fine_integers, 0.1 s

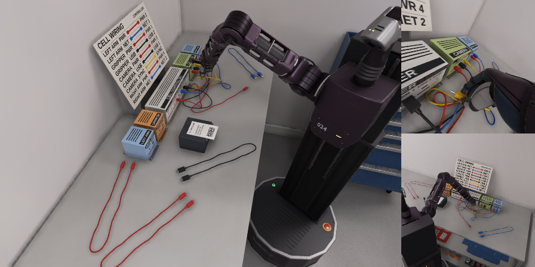R 121 -654 85, 11 -13 -99, -75 -66 0, 6, tips 13 30 104, 21 48 105, 5 49 105, -8 35 47, -18 35 43. Base. Camera 857 146 831, -46 -50 -73, -74 67 0
12101,-65384,8537,27880,-12572,2383,575,1291,2990,10437,2076,4775,10536,488,4876,10485,-812,3522,4727,-1830,3536,4261,0,0,0

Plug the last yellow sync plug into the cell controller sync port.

12652,-67135,6552,26857,-14446,2282,0,1459,4287,10009,1903,4090,10291,474,4324,10220,-818,3536,4713,-1805,3539,4254,-1,9,-1
